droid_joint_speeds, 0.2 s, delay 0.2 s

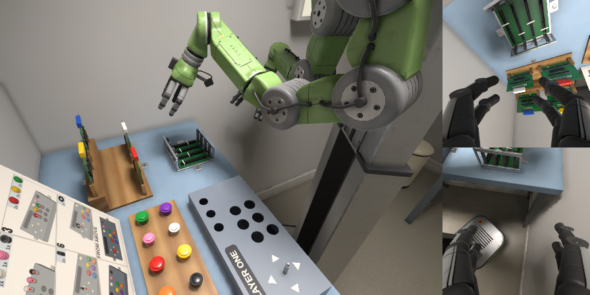R joints 77 -59 61 91 83 -136 26, 237 -302 76, 44 37 -82, 69 -72 4, 126, tips 18 -74 147, 18 74 147, -18 74 147, -18 -74 147. L joints -44 -15 65 67 16 -118 -4, 494 -62 207, 51 6 -86, -16 99 -3, 67, tips 18 45 147, 18 -38 147, -18 -38 147, -18 38 147. Torso joints 815. Base. Camera 266 609 551, 6 -80 -60, -99 -10 3

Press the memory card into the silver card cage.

[0.00, 0.00, 0.00, 0.00, 0.00, 0.00, 0.00, 0.00, 0.000, 0.000, 0.000, 0.000, 0.000, 0.000, 0.000, 0.000, 0.000, 0.000, 0.000, 0.000, 0.51, 0.08, -0.24, 0.09, 0.38, 0.63, -1.53, 0.70, 0.000, -0.044, 0.000, 0.000, 0.000, 0.000, 0.000, 0.000, 0.000, 0.000, 0.000, 0.000, 0.000, 0.000, 0.000, 0.00]
